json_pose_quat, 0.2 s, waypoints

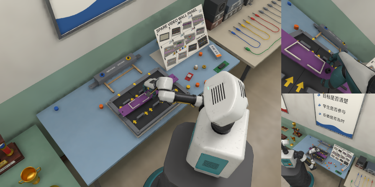R 360 -378 85, 0 -1 -100, 86 -52 0, 53, tips 15 13 125, 23 81 125, 6 81 125, -10 43 56, -22 41 51. Base. Camera 120 474 1367, 19 -54 -82, -95 -32 -1
{"arm": {"position": [0.360, -0.378, 0.085], "rotation": [0.004, 0.871, 0.491, -0.004], "gripper": 0.053, "thumb": [0.015, 0.013, 0.125], "index": [0.023, 0.081, 0.125], "middle": [0.006, 0.081, 0.125], "ring": [-0.010, 0.043, 0.056], "little": [-0.022, 0.041, 0.051]}, "base": [0.000, 0.000, 0.000]}

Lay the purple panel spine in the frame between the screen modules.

{"arm": {"position": [0.361, -0.377, 0.084], "rotation": [0.010, 0.869, 0.494, -0.018], "gripper": 0.038, "thumb": [0.016, 0.037, 0.120], "index": [0.023, 0.070, 0.124], "middle": [0.006, 0.069, 0.122], "ring": [-0.010, 0.044, 0.055], "little": [-0.021, 0.040, 0.052]}}
